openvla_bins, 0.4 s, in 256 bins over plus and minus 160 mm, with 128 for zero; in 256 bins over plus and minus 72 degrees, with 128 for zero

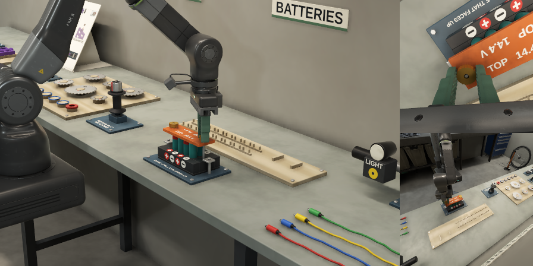R 10 7 1725, -1 94 33, -23 -33 92, 24. Camera 693, 1 -94 -34

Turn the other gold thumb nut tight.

128 129 129 127 207 157 24
